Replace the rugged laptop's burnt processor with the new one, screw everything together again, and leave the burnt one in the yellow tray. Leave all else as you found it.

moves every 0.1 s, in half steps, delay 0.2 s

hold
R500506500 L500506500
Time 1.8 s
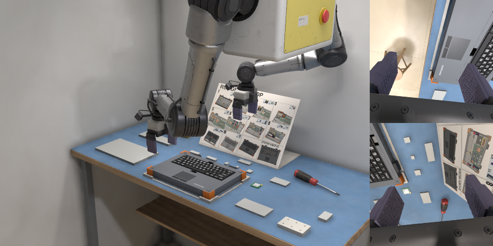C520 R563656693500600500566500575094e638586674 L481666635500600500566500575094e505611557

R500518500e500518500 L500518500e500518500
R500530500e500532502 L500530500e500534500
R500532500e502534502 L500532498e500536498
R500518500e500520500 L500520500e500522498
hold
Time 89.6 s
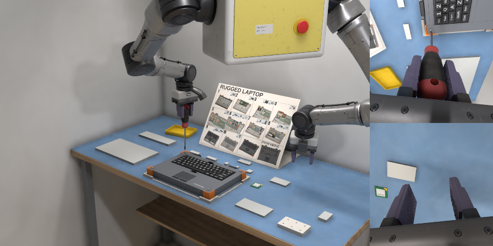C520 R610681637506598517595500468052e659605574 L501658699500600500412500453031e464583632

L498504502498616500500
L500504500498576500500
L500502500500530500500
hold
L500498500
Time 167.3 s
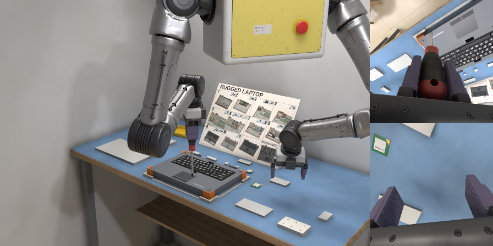C520 R590686614502596529600501491094e648605558 L505649619500600500489500599031e476619544

R441510449508480501500 L396498525e445480509
R461508464504488502500 L426498519e461484507
R484504484502494500500 L465500510
L488500501
hold
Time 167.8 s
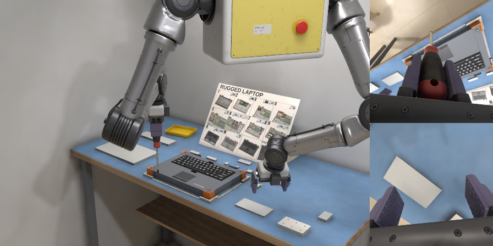C520 R572689599495593537599500512094e638606551 L476649626500600500489500599031e460613546

hold
R500500500 L500500500 B500501501
B503503506
B509506517
B517510529
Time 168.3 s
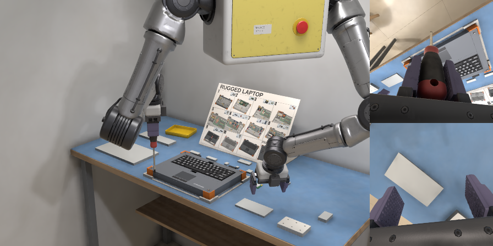C520 R572690598495593537599500513094e638605551 L474649626500600500489500599031e459613546

B524514541
B530517551
B536518560
B542519568
B547520573
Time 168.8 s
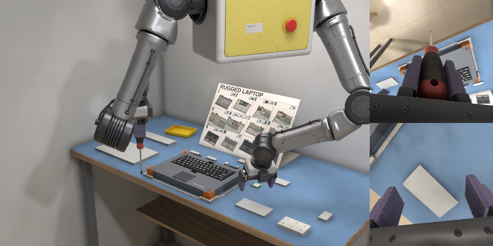C520 R560690607491593536597500524094e631605568 L460649623500600500477500597031e454613542

B550518576
B552515579
B553512579
B552509576
B549505572
